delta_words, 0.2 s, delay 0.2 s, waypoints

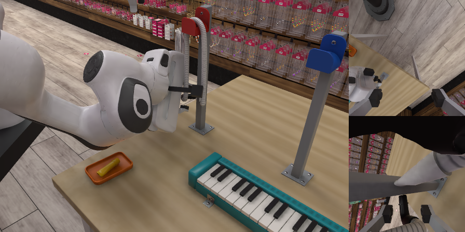R 27 397 686, 67 54 50, -16 77 -62, 45. L -102 199 868, 0 100 0, 12 0 99, 80. Camera 1312, 0 55 83, 100 1 0

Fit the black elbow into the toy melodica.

R left 1 away 2 cw 1 L right 0
